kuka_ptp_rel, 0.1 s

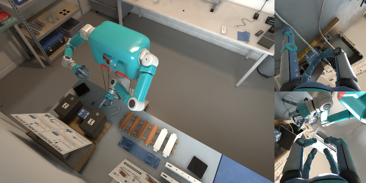R joints 2 48 -15 135 110 -48 -45, 291 -121 289, 10 99 -13, 18 11 98, 30, tips 0 -21 123, 22 0 123, 0 22 123, -21 0 123. L joints 56 20 -102 118 -4 -105 23, 359 62 83, 82 -1 -57, 2 100 2, 2, tips 0 7 111, 87 0 116, 0 -8 111, -82 0 119. Torso joints 470. Base. Camera 773 596 1337, -46 -26 -85, -51 86 2

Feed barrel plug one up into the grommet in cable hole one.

R: GRIP(29.7)
L: PTP_REL {A1 0.48, A2 -0.42, A3 -2.43, A4 -1.22, A5 -3.59, A6 -1.51, A7 1.83}
L: GRIP(0.0)
